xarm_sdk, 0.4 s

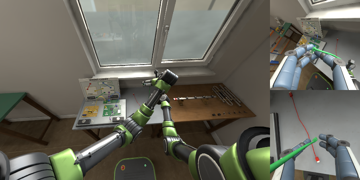R 623 -177 852, 36 20 -91, 3 -98 -20, 21, tips 0 -19 145, 12 19 146, -12 18 147. L 605 -119 1175, 44 68 -59, 42 -74 -53, 0, tips 0 6 142, 12 -12 147, -12 4 142. Base. Camera 113 -8 1668, 67 -5 -74, -7 -100 0
right.set_servo_cartesian([622.8, -177.0, 852.3, -167.4, -20.7, -2.6])
right.set_gripper_position(141)
right.move_thumb(0.0, -19.4, 145.3)
right.move_index(11.5, 18.8, 146.3)
right.move_middle(-11.5, 18.5, 146.6)
left.set_servo_cartesian([604.7, -118.8, 1174.5, -138.1, -37.6, 1.3])
left.set_gripper_position(0)
left.move_thumb(0.0, 6.1, 142.0)
left.move_index(11.5, -11.7, 147.1)
left.move_middle(-11.5, 3.6, 141.7)
base.move(0.0, 0.0, 0.0)

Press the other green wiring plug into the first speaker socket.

right.set_servo_cartesian([620.8, -177.6, 852.5, -167.8, -20.3, 0.2])
right.set_gripper_position(36)
right.move_thumb(0.0, -13.1, 143.5)
right.move_index(11.5, 13.4, 145.5)
right.move_middle(-11.5, 13.0, 145.4)
left.set_servo_cartesian([604.6, -118.9, 1174.6, -138.1, -37.6, 1.3])
left.move_thumb(0.0, -18.0, 126.6)
left.move_index(11.5, 15.8, 133.0)
left.move_middle(-11.5, 15.0, 134.7)
base.move(0.0, 0.1, 0.0)
